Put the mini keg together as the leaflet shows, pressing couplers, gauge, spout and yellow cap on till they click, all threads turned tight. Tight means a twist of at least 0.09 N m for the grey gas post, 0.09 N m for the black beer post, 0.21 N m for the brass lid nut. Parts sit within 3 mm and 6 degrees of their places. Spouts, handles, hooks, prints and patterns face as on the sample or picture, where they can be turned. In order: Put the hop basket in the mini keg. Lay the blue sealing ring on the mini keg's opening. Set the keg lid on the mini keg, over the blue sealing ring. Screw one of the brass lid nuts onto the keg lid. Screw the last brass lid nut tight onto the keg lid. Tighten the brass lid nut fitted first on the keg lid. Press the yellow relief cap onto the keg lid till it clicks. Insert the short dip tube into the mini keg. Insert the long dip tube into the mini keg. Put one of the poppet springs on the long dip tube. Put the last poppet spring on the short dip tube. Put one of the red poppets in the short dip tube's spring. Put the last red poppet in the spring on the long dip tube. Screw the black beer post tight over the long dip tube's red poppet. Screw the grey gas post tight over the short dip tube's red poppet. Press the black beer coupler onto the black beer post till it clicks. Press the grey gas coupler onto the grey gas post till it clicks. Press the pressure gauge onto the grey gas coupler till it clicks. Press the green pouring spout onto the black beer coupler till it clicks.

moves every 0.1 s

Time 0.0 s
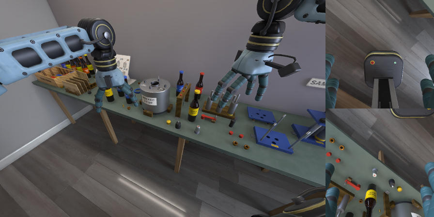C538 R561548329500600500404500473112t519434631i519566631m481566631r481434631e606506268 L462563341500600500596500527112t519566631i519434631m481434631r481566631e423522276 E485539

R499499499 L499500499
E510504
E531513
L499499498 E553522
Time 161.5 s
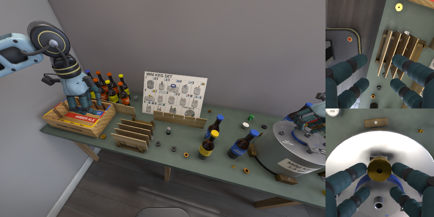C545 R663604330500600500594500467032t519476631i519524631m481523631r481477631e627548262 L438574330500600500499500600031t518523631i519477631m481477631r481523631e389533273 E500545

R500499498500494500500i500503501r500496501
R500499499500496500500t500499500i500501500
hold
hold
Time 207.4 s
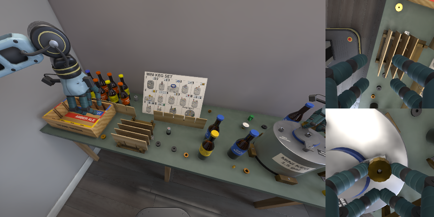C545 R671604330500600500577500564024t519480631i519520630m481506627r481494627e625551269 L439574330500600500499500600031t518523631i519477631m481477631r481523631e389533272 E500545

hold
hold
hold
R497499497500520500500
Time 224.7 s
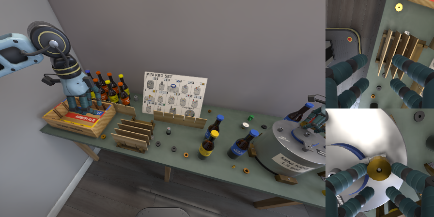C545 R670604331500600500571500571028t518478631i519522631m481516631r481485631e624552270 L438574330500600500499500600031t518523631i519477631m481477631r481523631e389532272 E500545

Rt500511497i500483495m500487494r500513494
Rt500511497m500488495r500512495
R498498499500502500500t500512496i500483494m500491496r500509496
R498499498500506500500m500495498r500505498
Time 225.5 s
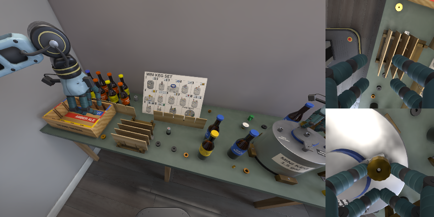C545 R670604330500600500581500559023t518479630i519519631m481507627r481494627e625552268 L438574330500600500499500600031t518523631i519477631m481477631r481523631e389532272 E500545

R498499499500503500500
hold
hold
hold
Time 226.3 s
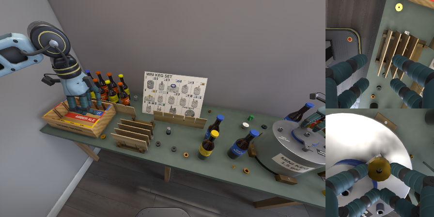C545 R668603330500600500597500526023t518480630i519519631m481507627r481494627e626551266 L438574330500600500499500600031t518523631i519477631m481477631r481523631e389532272 E500545

R490499499500559500500
R490499499500560500500
R490499499500560500500t501508498
R490499499500557500500
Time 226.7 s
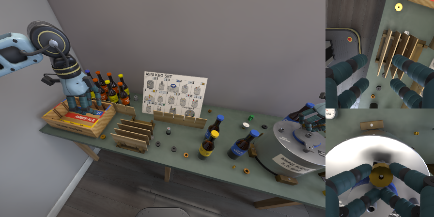C545 R665603330500600500591500458018t518484629i519518630m481507627r481494627e627551263 L438574330500600500499500600031t518523631i519477631m481477631r481523631e389532271 E500545

R491499499500541500500t500505499
hold
hold
hold
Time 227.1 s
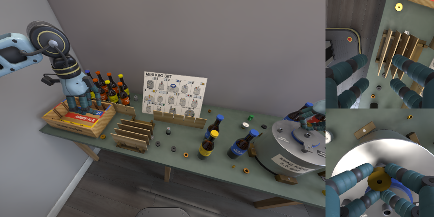C545 R664603331501600501570500429013t519484629i519514629m481507627r481494627e627551263 L438574330500600500499500600031t518523631i519477631m481477631r481523631e389532272 E500545

Ri500490497
Rt500505498
Ri500491498m500496499r500504499
Rt500504499i500492498m500497499r500503499
Rt500502499i500495498m500498499r500502499
Rt499500500i500499500m500500499r500500499
Rt500498500i500502500m500502500r500498500
Rt500498500m500502500r500498500
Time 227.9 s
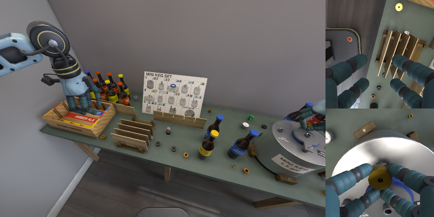C545 R664603331501600500570500428019t518483630i519518630m481508627r481493627e627551263 L438574330500600500499500600031t518523631i519477631m481477631r481523631e389532272 E500545

hold
hold
Rt500495501i500500499m500510502r500490502
Rt500493501i500502500m500512503r500487503
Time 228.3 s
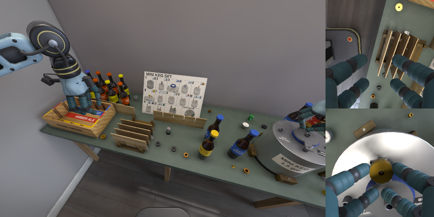C545 R664603331500600500570500428026t519480630i519523630m481511628r481490628e627551263 L438574330500600500499500600031t518523631i519477631m481477631r481523631e389532272 E500545

Rt500493501i500502500m500512503r500488503
R499499499t500498501i500502501m500508502r500492502
Rt500497500i500506500m500508501r500491501
Rt500498500i500506500m500506500
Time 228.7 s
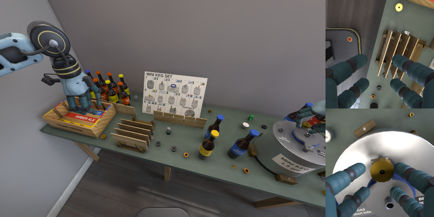C545 R664603331500600500570500429036t519474631i519526631m481523631r481477631e627551263 L438574330500600500499500600031t518523631i519477631m481477631r481523631e389532272 E500545

Ri500502500m500505500
hold
Rt500496500i500502500m500505500r500495500
hold
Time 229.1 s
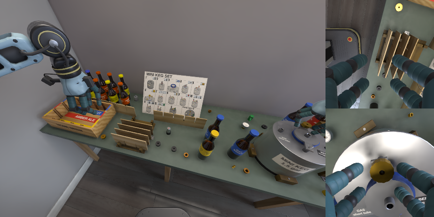C545 R664603331500600500570500429043t519471631i519530631m481529631r481471631e627551263 L438574330500600500499500600031t518523631i519477631m481477631r481523631e389532272 E500545

hold
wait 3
R499499497
R499499495t500505500i500495500m500495500r500505500
R499499495500498500500
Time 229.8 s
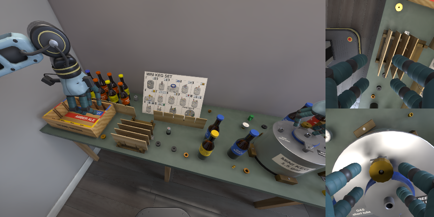C545 R664603330500600500570500429045t519470631i519531631m481530631r481469631e627551263 L438574330500600500499500600031t518523631i519477631m481477631r481523631e389532272 E500545

R499499496500495500500t500505500r500505500
R500499497500489500500i500496500m500496500r500504500
R501499497500481500500t500506499i500490498m500490498r500510498
R504499496500465500500t500502500i500497500m500497500r500504500
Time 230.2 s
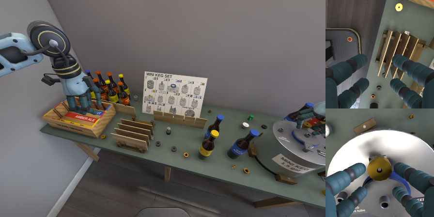C545 R664603330500600500578500437032t519476631i519524631m481524631r481476631e628552262 L438574330500600500499500600031t518523631i519477631m481477631r481523631e389532272 E500545

R506499495500450500500t500499500i500501500m500502500r500498500
R508499496500440500500i500504501m500504501
R509499498500436500500
R509499500500435500500
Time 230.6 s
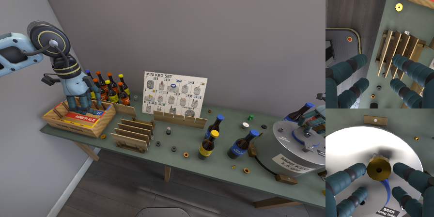C545 R667603329500600500600500496034t519475631i519525631m481525631r481475631e627552263 L438574330500600500499500600031t518523631i519477631m481477631r481523631e389532272 E500545

R509499501500435500500
R508499503500435500500
R506499503500440499500e493496515
R503499502500458499500
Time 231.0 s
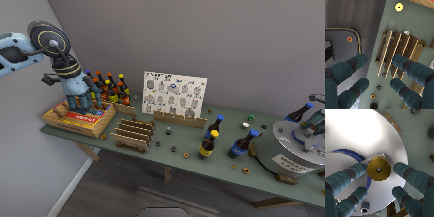C545 R670604330500600500581500559034t519475631i519525631m481525631r481474631e625552267 L438574330500600500499500600031t518523631i519477631m481477631r481523631e389532272 E500545

R500499500500478499500
hold
hold
hold
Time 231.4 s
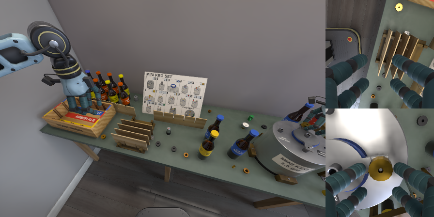C545 R670604330501600500562500579035t519475631i519526631m481525631r481474631e625551268 L438574330500600500499500600031t518523631i519477631m481477631r481523631e389532272 E500545

hold
Rt500497500i500503500m500503500r500497500
hold
Rm500503500
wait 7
Rt500501500i500497500m500497500r500503500
R499498499501500500500t500505499i500491498m500492498r500508498
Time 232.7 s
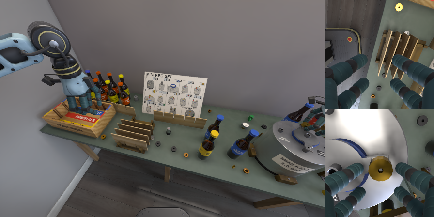C545 R670604330501600500562500579040t519472631i519528631m481528631r481472631e625551268 L438574330500600500499500600031t518523631i519477631m481477631r481523631e389532272 E500545

Rt500510500i500490500m500490500r500510500
Rt500511500i500489500m500489500r500511500
Rt500505501i500500501m500497501r500503501
Rt500500499i500495498m500498499r500501499
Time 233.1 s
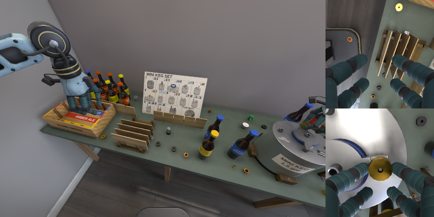C545 R670603330501600501562499579027t519480631i519522632m481518631r481482631e626551267 L439574330500600500499500600031t518523631i519477631m481477631r481523631e389532272 E500545

Rt500504497i500488495m500494496r500506497
Rt500507497i500483494m500489495r500510496
R499499499500503501500
R499499498500506501500t500510497i500483494m500492497r500508497
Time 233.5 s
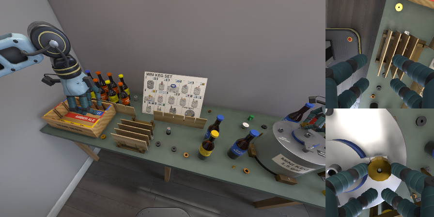C545 R670604330500600501562499578025t519479630i519520631m481509627r481490627e625551267 L438574330500600500499500600031t518523631i519477631m481477631r481523631e389532272 E500545

R498499497500512500500m500495499
R498499497500517500500r500503499
R498499497500514500500
hold
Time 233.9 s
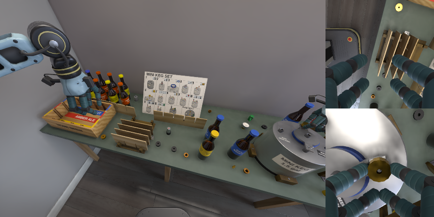C545 R670604330500600500574500567024t519480630i519520630m481506626r481492626e626551267 L439574330500600500499500600031t518523631i519477631m481477631r481523631e389532272 E500545

hold
hold
hold
R497499496500520500500
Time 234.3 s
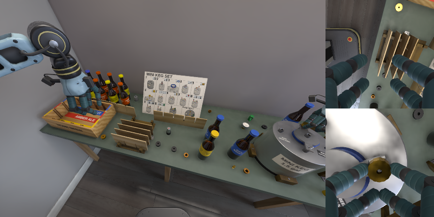C545 R670604330500600500576500565024t519480630i519520630m481506626r481492626e626551267 L439574330500600500499500600031t518523631i519477631m481477631r481523631e389532272 E500545

R494499494500539500500
R492499494500554500500
R490498496500558500500t500508498i500486496m500501501r500500501
R490498498500559500500t500504499i500492498m500506502r500495502
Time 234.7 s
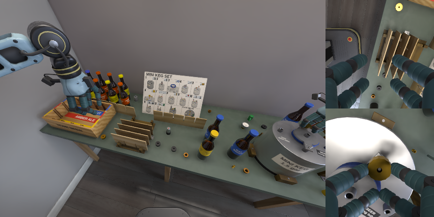C545 R667604329500600500599500511024t518480630i519520631m481507627r481492627e627551264 L438574330500600500499500600031t518523631i519477631m481477631r481523631e389532272 E500545

R490499500500560500500t501505499i500490497m500504501r500497501
R490499500500560500500t501507498i500487496m500501500r500499500
R490498500500556500500t500507498i500485495m500497499r500503499
R493498501500540501500t500509497i500484494m500495498r500505498
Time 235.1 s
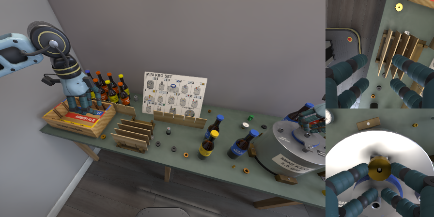C545 R664604329500600500585500447023t518480630i519519631m481508627r481491627e628552262 L438574330500600500499500600031t518523631i519477631m481477631r481523631e389532272 E500545

R496499501t500505499i500490497m500501501r500499501
R498499500500508500500t501507498i500488496m500501500r500499500
R498499499t501508498i499486495m500499500r500501500
Rt501509497i499484494m500497499r500503499
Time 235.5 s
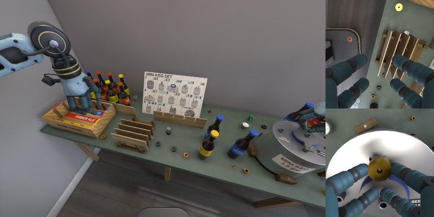C545 R664604330500600500578500438024t518480630i519520631m481508627r481492627e628552262 L438574330500600500499500600031t518523631i519477631m481477631r481523631e389532272 E500545

Rt501510497i499483494r500504499
Ri499483494
R497499500500509500500t501515494i499475489m500491495r500509495
R496499501500524500500t501519493i499470486m500486492r500514492
R495499503500538500500t501519492i499470485m500486492
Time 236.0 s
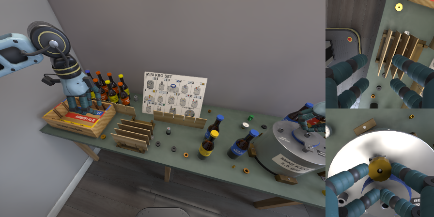C545 R664604330500600500572500430023t518480630i519520631m481506626r481494626e627552262 L438574330500600500499500600031t518523631i519477631m481477631r481523631e389532272 E500545

R493499504500546501500i499470485
R493498503500540500500t500517493i499470485
R494498501500525500500
Rt500515494i499473487m500490494r500510494
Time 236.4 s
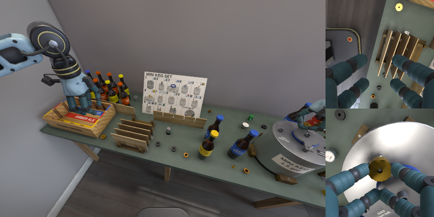C545 R663604332500600500535500406021t518481630i519519631m481505626r481494626e627552263 L438574330500600500499500600031t518523631i519477631m481477631r481523631e389532272 E500545

Rt500517493i499470485m500487492r500513492
hold
hold
hold
R497498502500518500500e498496505 Le501500501
